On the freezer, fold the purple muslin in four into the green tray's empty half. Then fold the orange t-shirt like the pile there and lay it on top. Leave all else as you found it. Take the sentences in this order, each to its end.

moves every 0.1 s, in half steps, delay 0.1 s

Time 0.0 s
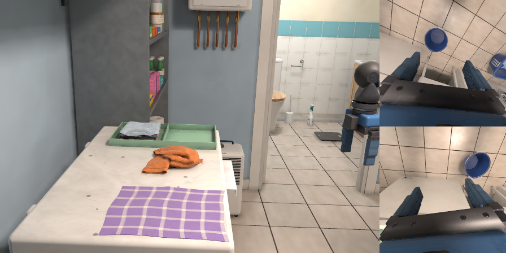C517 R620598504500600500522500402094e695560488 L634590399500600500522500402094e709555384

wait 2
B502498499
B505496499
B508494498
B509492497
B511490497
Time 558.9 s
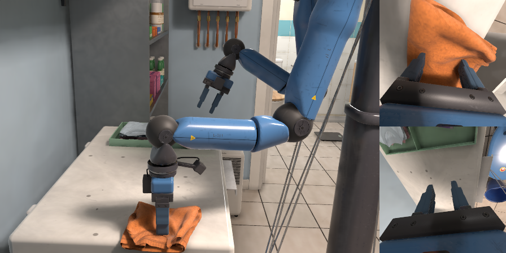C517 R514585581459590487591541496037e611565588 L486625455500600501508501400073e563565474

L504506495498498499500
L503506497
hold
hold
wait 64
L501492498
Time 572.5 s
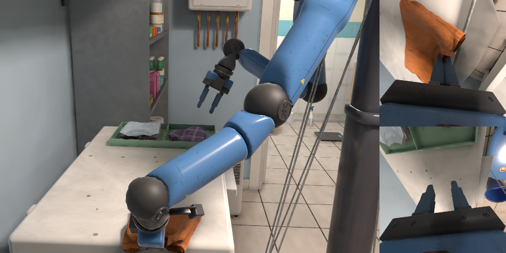C517 R514585580459590488591541496037e611565588 L484625439502577564497564423005e541548446

hold
L502500504503500500490
hold
hold
L500500506
hold
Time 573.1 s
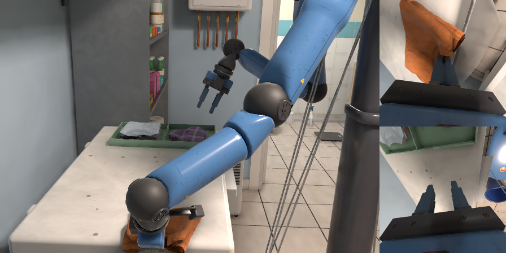C517 R514585580459590488591541496037e611565588 L484625439502577564497564423005e541547446

hold
hold
hold
L501484508498500499500
L501470514496500499500
L501466517493502499500
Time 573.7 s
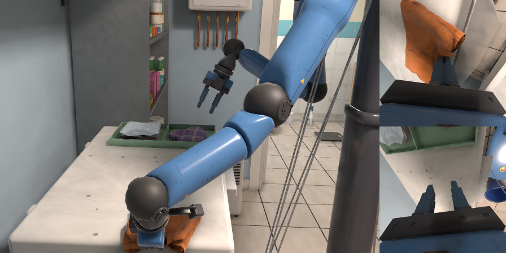C517 R514585580459590488591541496037e611565588 L484623440502577563498563423004e543550448

L501466514492502501500
L501466511489500501500
L501466511489500501500
L499462520487500502500
L496458529483498504500
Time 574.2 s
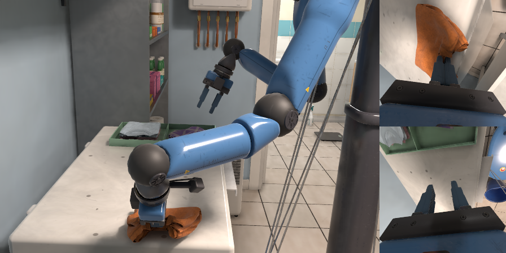C517 R514585580459590488591541496037e611565588 L484614443502584555497555416004e549556456

L498454533480498504500
L498456533480498504500
L499474520
L500492506497500500500
hold
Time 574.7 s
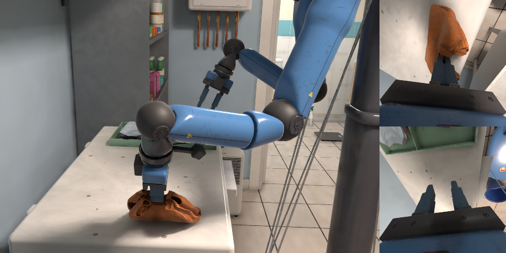C517 R514585581459590487591541496037e611565588 L483604451498591542497542409004e554560463

hold
L498500499
hold
hold
hold
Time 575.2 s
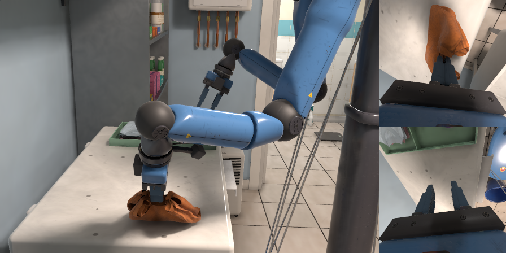C517 R514585580459590487591541496037e611565588 L483604450499591542497542409004e554560463

hold
hold
L497482519492498503500
L493466536483498507500
L492458543479498509500
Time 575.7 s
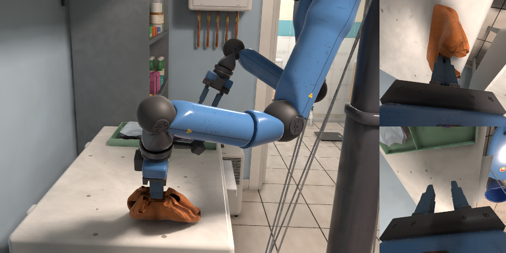C517 R514585580459590488591541496037e611565588 L482601454496593536496536407004e556561466

L492460546481498507500
L487464552485498505500
L483470556486498504500
L479470558489500504500
L479472558490500502500
